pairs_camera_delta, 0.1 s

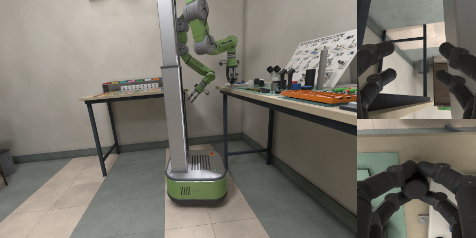R 389 -282 1203, 10 96 25, -7 -24 97, 0, tips 20 -6 144, 18 8 145, -18 9 144, -18 -11 145. L 107 -167 1416, -59 73 34, -20 27 -94, 49, tips 18 33 147, 18 -33 146, -18 -33 146, -18 33 146. Base. Camera 943, -8 -96 -26

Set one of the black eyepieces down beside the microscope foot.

R: position x=+1 y=+5 z=+2 rotation rx=+0.2 ry=+0.0 rz=-0.1 thumb thumb_x=-1 thumb_y=+11 thumb_z=-6 index index_x=+0 index_y=-22 index_z=-12 middle middle_x=+0 middle_y=-21 middle_z=-11 ring ring_x=+0 ring_y=+23 ring_z=-12 | L: position x=+0 y=+0 z=+0 rotation rx=+0.1 ry=+0.0 rz=+0.0 grip=+1 thumb thumb_x=+0 thumb_y=+0 thumb_z=+0 index index_x=+0 index_y=-1 index_z=+0 middle middle_x=+0 middle_y=-1 middle_z=+0 ring ring_x=+0 ring_y=+0 ring_z=+0
